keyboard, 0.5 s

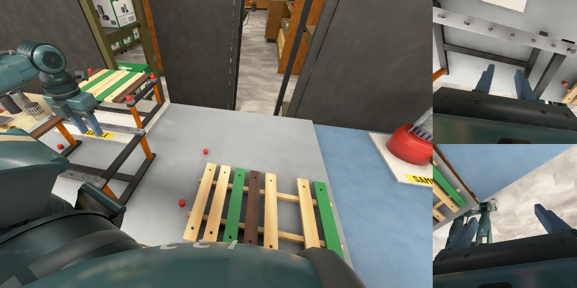R 477 262 -7, 0 100 0, 87 0 -49, 110. L -378 341 403, -1 100 0, 98 1 -22, 40. Base. Head 30 45. Camera 522, 0 70 71, 100 0 0

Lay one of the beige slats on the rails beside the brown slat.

L> d116 f10 s32
